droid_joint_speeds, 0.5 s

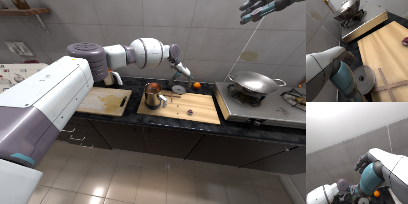R joints 147 76 -96 124 77 -41 91, 681 -209 503, 31 76 -57, 95 -25 19, 51, tips 21 22 153, 34 94 155, 9 94 154. L joints 114 16 -98 63 111 -55 -41, 867 -78 71, 1 9 -100, -18 98 9, 119, tips 21 20 148, 30 -136 151, 6 -136 152. Torso joints 441. Base. Head 10 47. Camera 213 14 546, 67 12 -73, 17 -99 0

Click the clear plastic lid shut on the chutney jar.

[0.00, 0.00, 0.00, 0.00, 0.00, 0.00, 0.00, 0.57, 0.000, 0.000, 0.000, 0.000, 0.000, 0.000, 0.000, 0.000, 0.000, -0.08, -0.02, -0.03, -0.05, -0.01, 0.07, -0.05, 0.00, 0.000, 0.000, 0.000, 0.000, 0.000, 0.000, 0.000, 0.000, 0.000, 0.002, 0.000, 0.000, 0.000, 0.00, 0.00]
